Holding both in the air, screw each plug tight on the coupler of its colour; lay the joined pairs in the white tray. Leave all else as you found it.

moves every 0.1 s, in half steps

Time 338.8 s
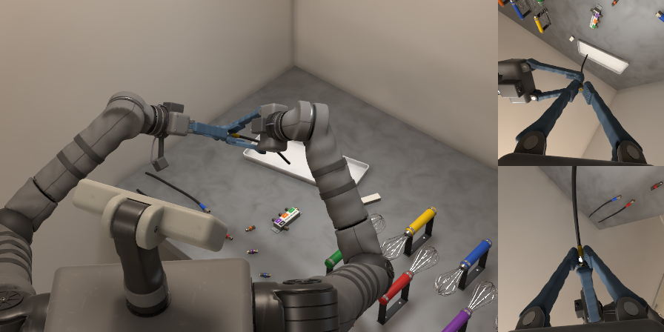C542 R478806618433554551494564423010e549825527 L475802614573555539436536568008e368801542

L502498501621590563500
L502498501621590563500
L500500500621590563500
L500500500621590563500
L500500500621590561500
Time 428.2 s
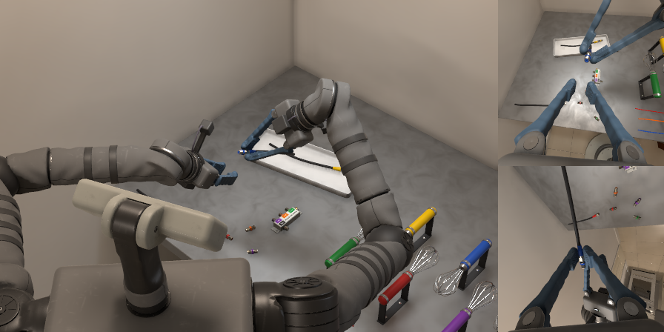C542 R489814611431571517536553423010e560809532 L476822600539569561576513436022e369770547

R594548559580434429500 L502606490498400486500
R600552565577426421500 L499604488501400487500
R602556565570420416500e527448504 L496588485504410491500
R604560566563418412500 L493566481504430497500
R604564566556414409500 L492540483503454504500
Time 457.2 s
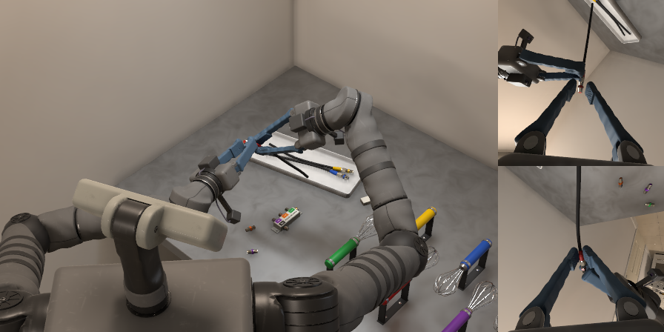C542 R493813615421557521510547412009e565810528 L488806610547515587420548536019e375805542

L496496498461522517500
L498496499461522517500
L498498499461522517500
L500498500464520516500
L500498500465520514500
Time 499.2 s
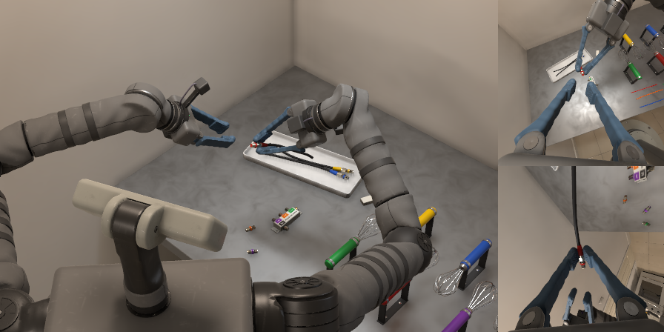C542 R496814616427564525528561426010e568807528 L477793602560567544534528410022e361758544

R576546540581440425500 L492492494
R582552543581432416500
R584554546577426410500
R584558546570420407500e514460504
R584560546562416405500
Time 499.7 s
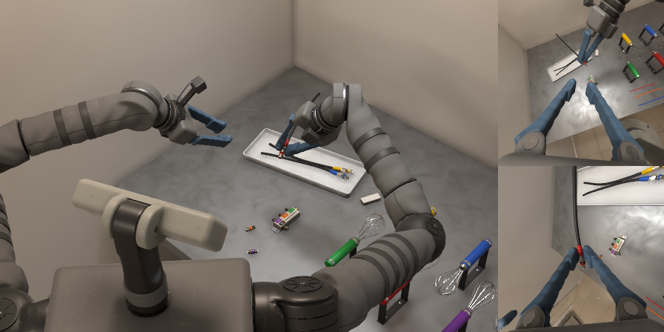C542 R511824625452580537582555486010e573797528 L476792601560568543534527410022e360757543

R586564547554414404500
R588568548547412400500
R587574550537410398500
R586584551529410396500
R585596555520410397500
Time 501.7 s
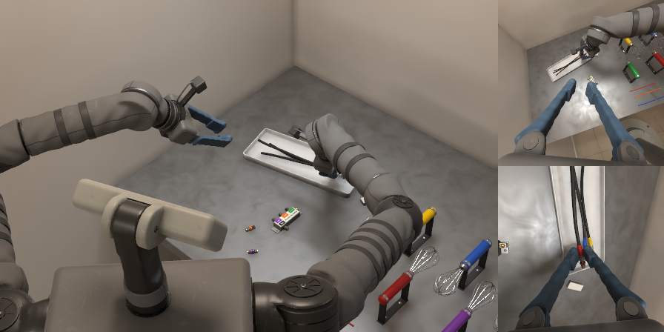C542 R541862645512587548538452579010e563795536 L476792601560568543534527410022e360757543

hold
hold
hold
hold
hold
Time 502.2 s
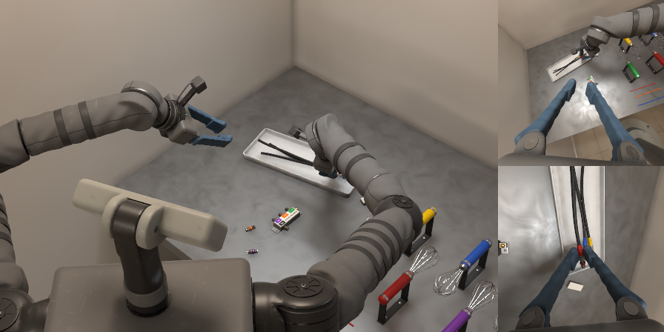C542 R541862645512587548538452579010e563795536 L476792601560568543534527410022e360757543

hold
hold
hold
hold
hold
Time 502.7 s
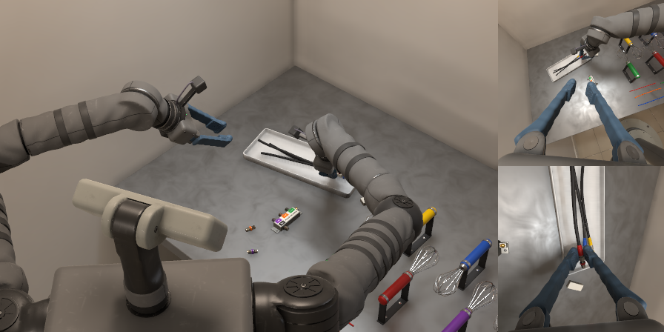C542 R541862645512587548538452579010e563795536 L476792601560568543534527410022e360757543

hold
hold
hold
hold
hold
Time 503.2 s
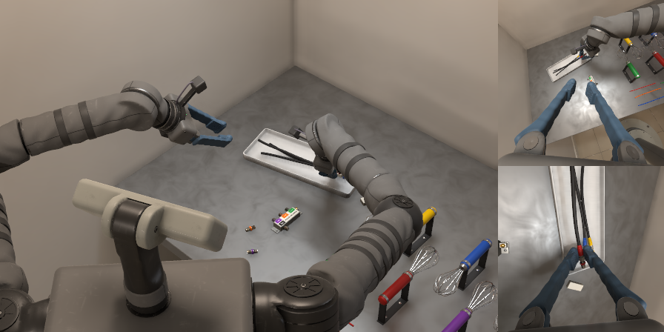C542 R541862645512587548538452579010e563795536 L476792601560568543534527410022e360757543

hold
hold
hold
hold
hold
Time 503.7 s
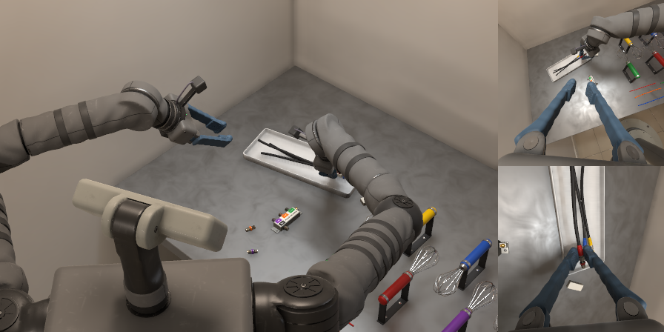C542 R541862645512587548538452579010e563795536 L476792601560568543534527410022e360757543

hold
hold
hold
hold
hold
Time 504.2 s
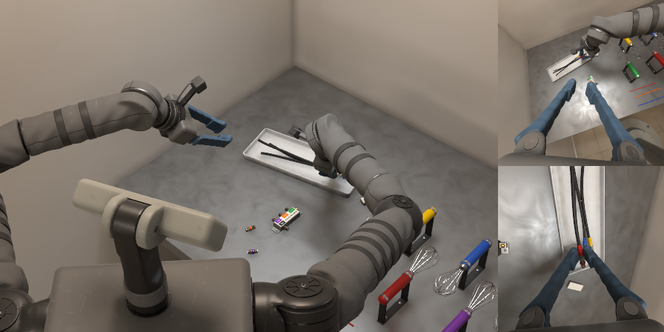C542 R541862645512587548538452579010e563795536 L476792601560568543534527410022e360757543

hold
hold
hold
hold
hold
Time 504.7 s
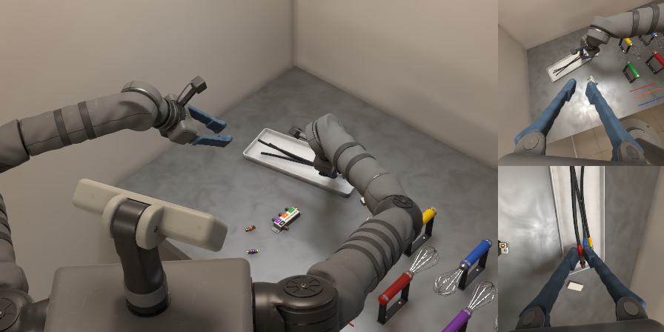C542 R541862645512587548538452579010e563795536 L476792601560568543534527410022e360757543

hold
hold
hold
hold
hold
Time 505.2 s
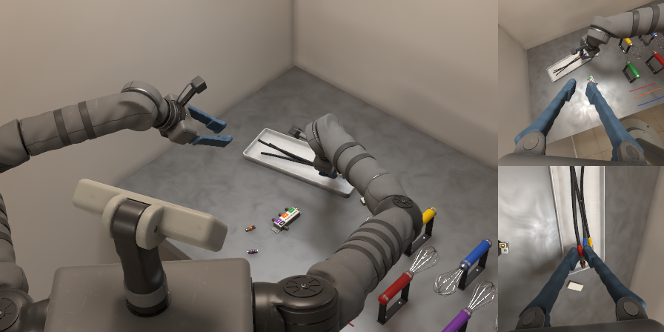C542 R541862645512587548538452579010e563795536 L476792601560568543534527410022e360757543

hold
hold
hold
hold
hold
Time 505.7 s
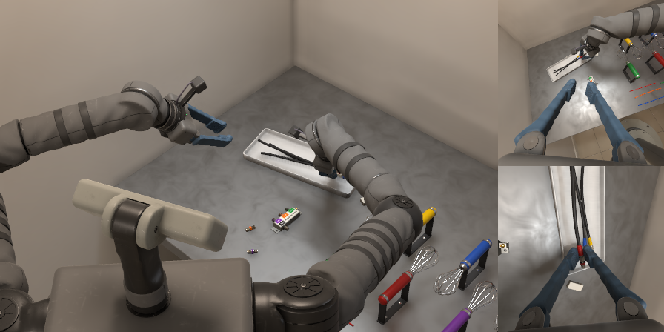C542 R541862645512587548538452579010e563795536 L476792601560568543534527410022e360757543

hold
hold
hold
hold
hold
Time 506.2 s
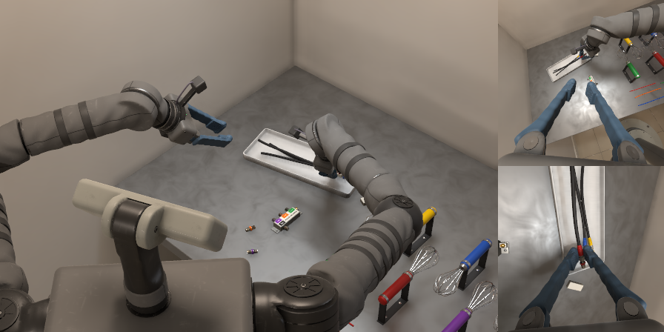C542 R541862645512587548538452579010e563795536 L476792601560568543534527410022e360757543

hold
hold
hold
hold
hold
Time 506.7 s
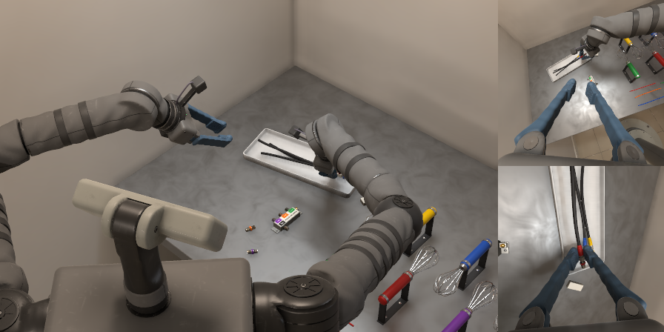C542 R541862645512587548538452579010e563795536 L476792601560568543534527410022e360757543

hold
hold
hold
hold
hold
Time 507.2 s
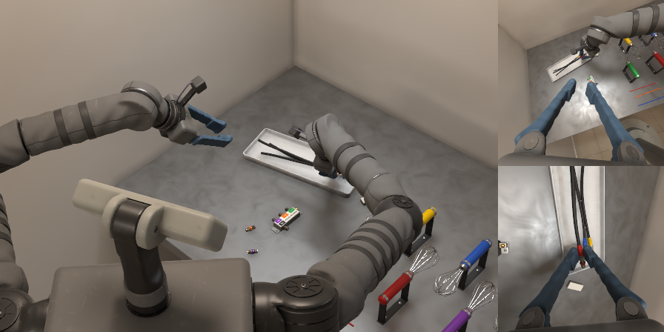C542 R541862645512587548538452579010e563795536 L476792601560568543534527410022e360757543

hold
hold
hold
hold
hold
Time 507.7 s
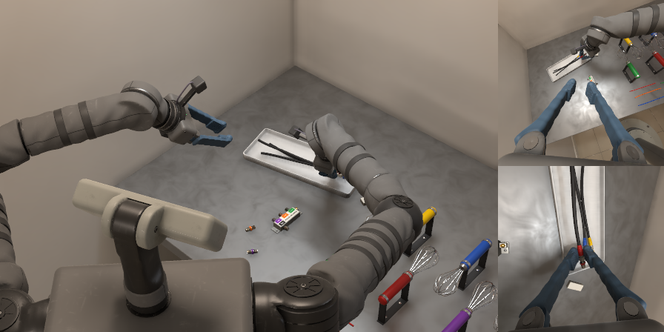C542 R541862645512587548538452579010e563795536 L476792601560568543534527410022e360757543

hold
R501512503
R501524507
R502538510
R503544512
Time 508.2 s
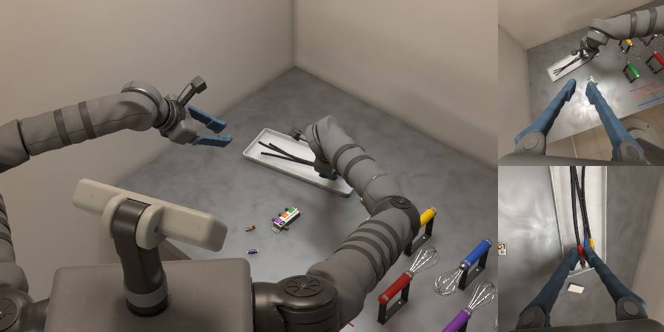C542 R541865646511587548538452579010e561796537 L476792601560568543534527410022e360757543

R502540510
R501532507
R501520503
hold
hold
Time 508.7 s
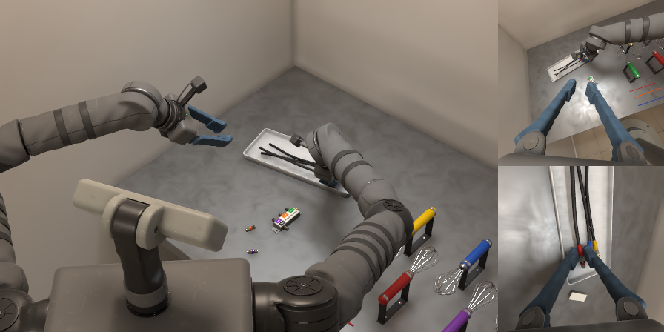C542 R542870647512587548538452579010e559799538 L476792601560568543534527410022e360757543

hold
hold
R500500500500500500510
R500500500500500500507
hold
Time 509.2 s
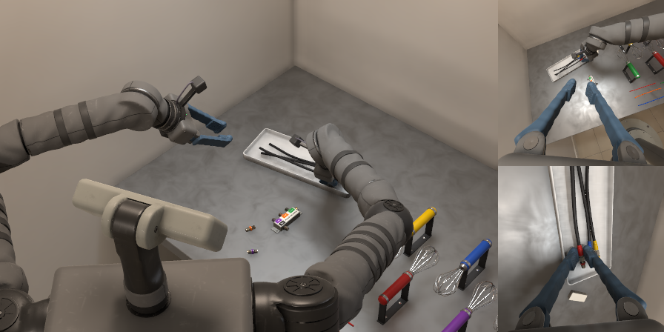C542 R541871647512587548538452579010e558799538 L476792601560568543534527410022e360757543

hold
hold
hold
R498488495
R497464488
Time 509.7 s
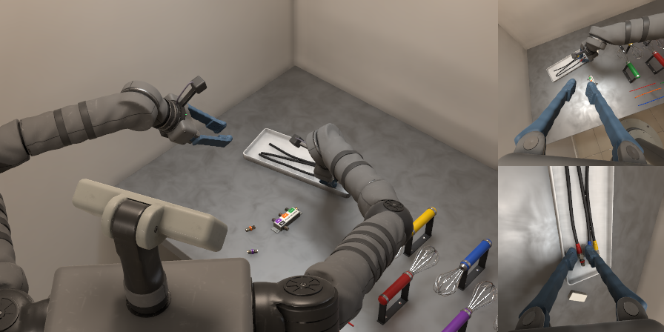C542 R541870647512587548538452579017e559799537 L476792601560568543534527410022e360757543

R496432471
R493404453
R490396440
R490402440
R492426452
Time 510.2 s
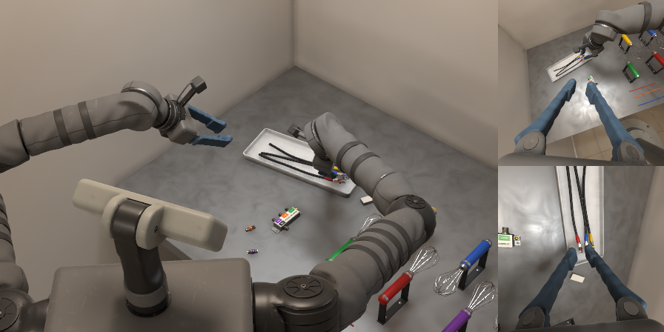C542 R540854639512587548538451578017e569791533 L476792601560568543534527410022e360757543

R497456470
hold
hold
R498498499
hold
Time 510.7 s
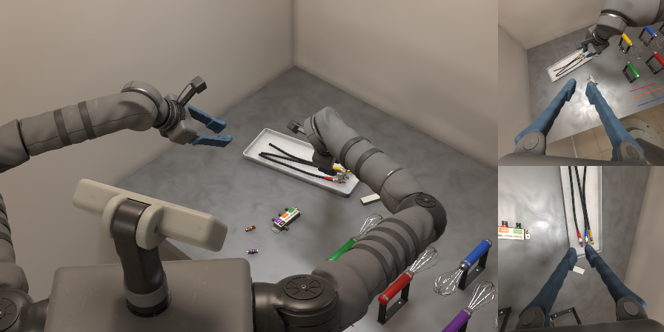C542 R540849635512587548538452579017e572788531 L476792601560568543534527410022e360757543

hold
hold
R498482486500500500540 L500500500500500500540
R495460469500500500540 L500500500500500500540
R493430444500500500540 L500500500500500500540
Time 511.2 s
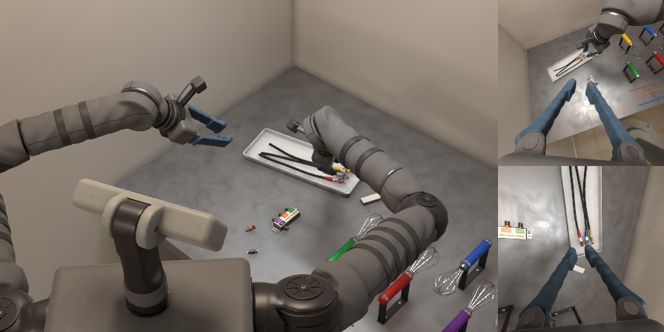C542 R539847634512587548538452579017e573787530 L476792601560568543534527410022e360757543

R489412429500500500540e546464464 L500500500500500500540
R490412427500500500540 L500500500500500500540
R491424434500500500540 L500500500500500500540
R494450455498502499540 L500500500500500500540
R497474474497502501540 L500500500500500500540
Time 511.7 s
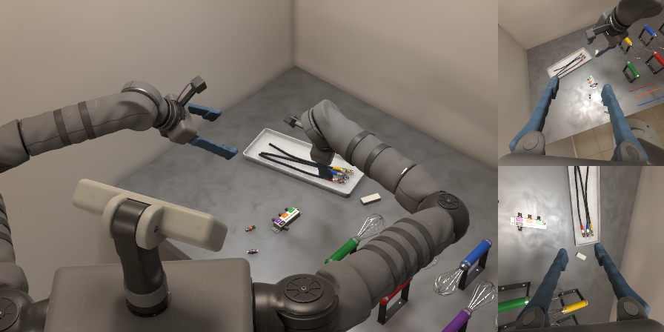C542 R538832621512587549538451578057e581781524 L476792601560568543534527410101e360757543

R498490490497500501540 L500500500500500500523
R499498497498500499540
R500498500500500500540
R500500500500500500530
hold
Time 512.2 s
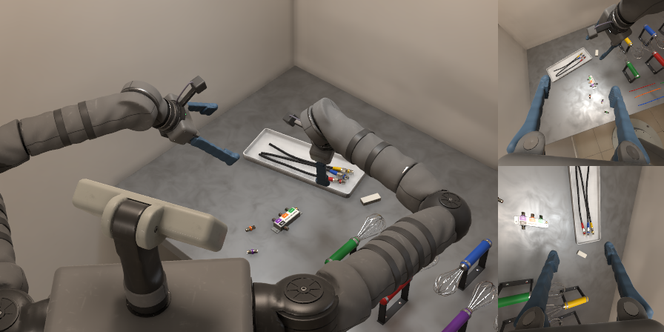C542 R537830620512587548538451579097e581780524 L476792601560568543534527410124e360757543

hold
hold
hold
hold
hold
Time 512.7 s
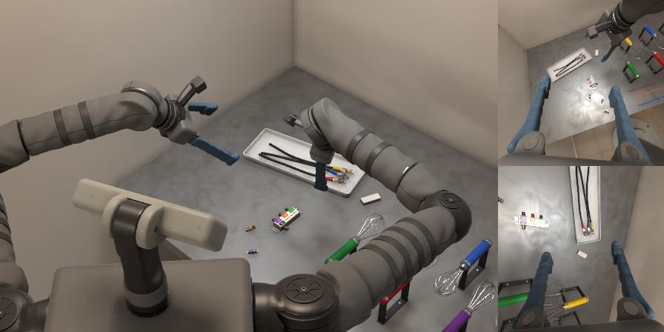C542 R537831620512587548538452579124e581780524 L476792601560568543534527410124e360757543

hold
hold
hold
hold
hold
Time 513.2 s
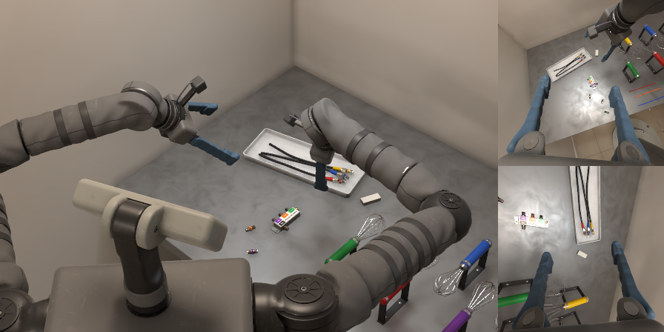C542 R537831620512587548538452579124e581780524 L476792601560568543534527410124e360757543

hold
hold
hold
hold
hold
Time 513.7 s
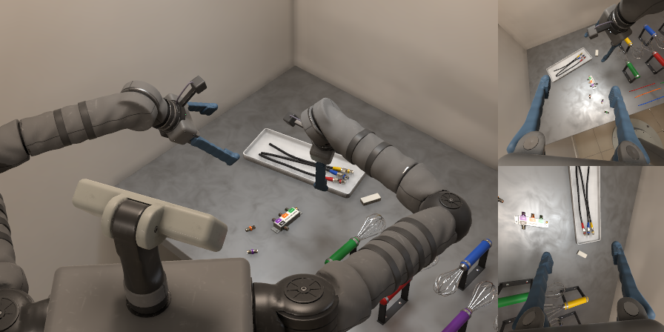C542 R537831620512587548538452579124e582780524 L476792601560568543534527410124e360757543

hold
hold
hold
hold
hold
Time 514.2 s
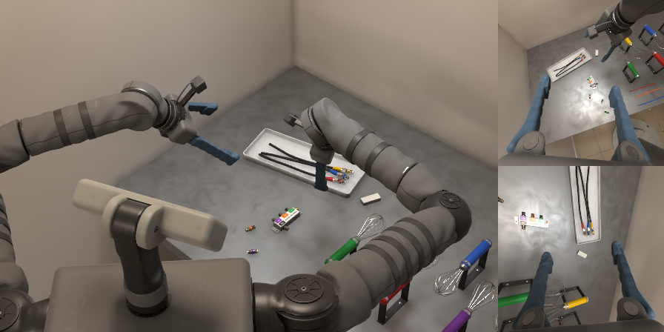C542 R537831620512587548538452579124e581780524 L476792601560568543534527410124e360757543

hold
hold
hold
hold
hold
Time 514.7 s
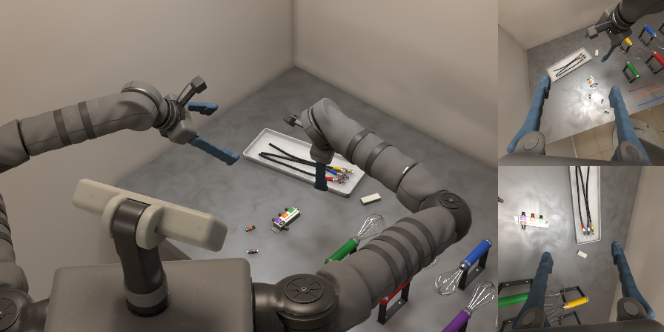C542 R537831620512587548538452579124e581780524 L476792601560568543534527410124e360757543

hold
hold
hold
hold
hold
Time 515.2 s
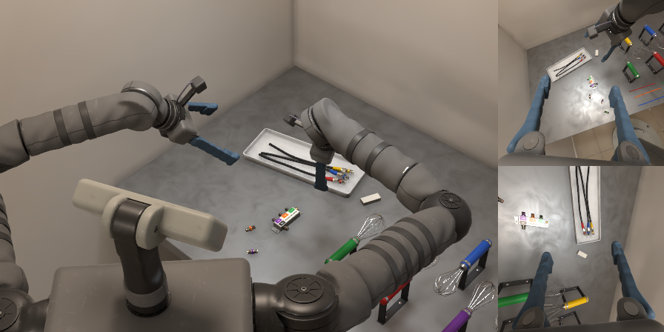C542 R537831620512587548538452579124e581780524 L476792601560568543534527410124e360757543

hold
hold
hold
hold
hold
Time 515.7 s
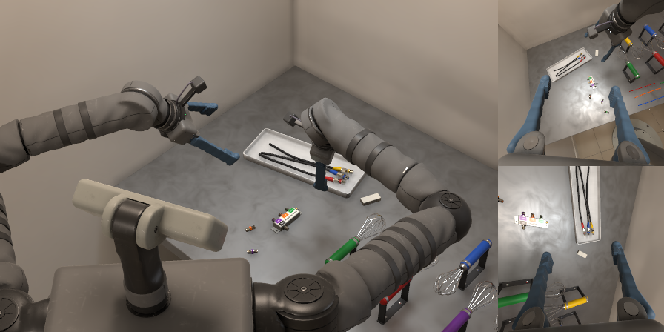C542 R537831620512587548538452579124e581780524 L476792601560568543534527410124e360757543

hold
hold
hold
hold
hold
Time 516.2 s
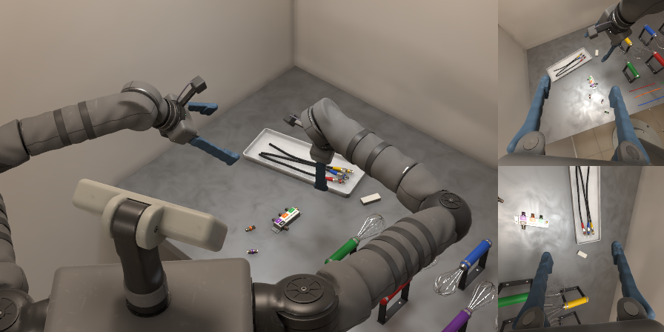C542 R537831620512587548538452579124e581780524 L476792601560568543534527410124e360757543

hold
hold
hold
hold
hold
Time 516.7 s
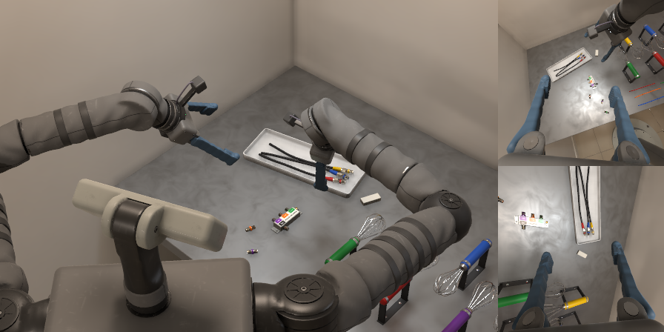C542 R537831620512587548538452579124e581780524 L476792601560568543534527410124e360757543

hold
hold
hold
hold
hold
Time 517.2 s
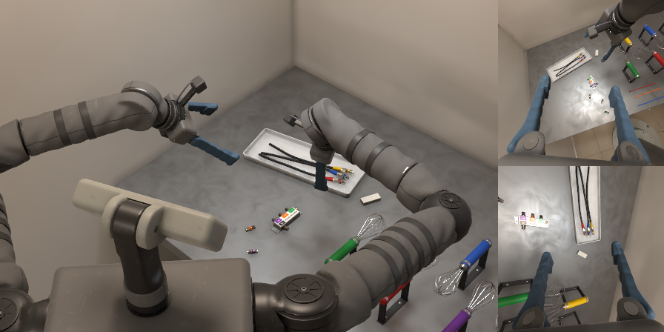C542 R537831620512587548538452579124e581780524 L476792601560568543534527410124e360757543

done
